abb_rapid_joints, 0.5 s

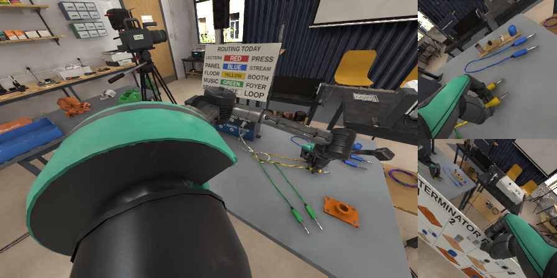R joints 137 45 -123 54 -42 80 141, 583 -330 372, -6 0 -100, 71 70 -4, 0, tips 15 40 125, 21 52 126, 4 51 123, -12 49 122, -27 49 108. L joints 82 55 -92 104 45 -83 103, 533 270 24, -1 -6 -100, -69 -72 5, 9, tips 15 -34 125, 24 -58 125, 7 -58 125, -10 -40 59, -21 -39 53. Torso joints 275. Base. Head 69 37. Camera 73 81 480, 23 74 -63, 93 -36 -9
T_ROB_R: MoveAbsJ [136.9,44.7,-123.1,53.9,-42.4,80.0,141.4], vmax, fine, tool0;
T_ROB_R: g_MoveTo 0.0;
T_ROB_R: Set_thumb [15.2,40.0,124.6];
T_ROB_R: Set_index [21.3,52.4,126.1];
T_ROB_R: Set_middle [4.3,51.0,122.9];
T_ROB_R: Set_ring [-12.1,49.0,122.4];
T_ROB_R: Set_little [-27.2,48.5,108.4];
T_ROB_L: MoveAbsJ [82.0,55.1,-92.2,104.0,44.7,-83.2,102.8], vmax, fine, tool0;
T_ROB_L: g_MoveTo 9.2;
T_ROB_L: Set_thumb [14.7,-33.6,124.6];
T_ROB_L: Set_index [23.7,-57.8,125.5];
T_ROB_L: Set_middle [6.9,-57.7,125.4];
T_ROB_L: Set_ring [-9.5,-39.7,59.0];
T_ROB_L: Set_little [-21.0,-39.2,53.2];
Set_torso [275.1];
Set_base [0.0,0.0,0.0];
Set_head [69.0,37.3];

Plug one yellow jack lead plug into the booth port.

T_ROB_R: MoveAbsJ [137.0,44.7,-123.1,53.9,-42.4,80.0,141.5], vmax, fine, tool0;
T_ROB_R: Set_thumb [14.3,72.8,107.6];
T_ROB_R: Set_index [18.6,29.8,114.7];
T_ROB_R: Set_middle [4.8,42.1,117.3];
T_ROB_R: Set_ring [-11.9,44.8,120.1];
T_ROB_R: Set_little [-27.0,48.2,108.9];
T_ROB_L: MoveAbsJ [84.8,73.6,-82.9,110.2,67.1,-88.2,96.9], vmax, fine, tool0;
T_ROB_L: g_MoveTo 0.0;
T_ROB_L: Set_thumb [17.5,-55.8,116.3];
T_ROB_L: Set_index [22.2,-48.1,122.0];
T_ROB_L: Set_middle [5.8,-46.7,120.4];
T_ROB_L: Set_ring [-10.0,-41.1,56.5];
T_ROB_L: Set_little [-21.0,-40.2,52.0];
Set_head [68.9,37.3];
